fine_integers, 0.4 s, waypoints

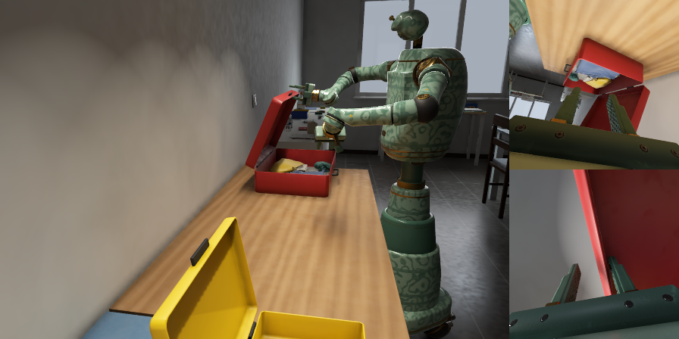R 567 -330 464, 97 -20 13, 13 -2 -99, 46. L 444 273 291, 7 -77 -64, 100 8 0, 43. Base. Camera 635 1875 621, 6 -96 -26, -100 -6 -1
56692,-32972,46390,-10126,12486,-14266,4594,44416,27299,29087,16139,17516,-7577,4327,0,0,0

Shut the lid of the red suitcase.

57595,-33203,45897,-11882,14507,-12974,5094,44500,27231,29087,16046,17662,-7463,4328,-9,34,3
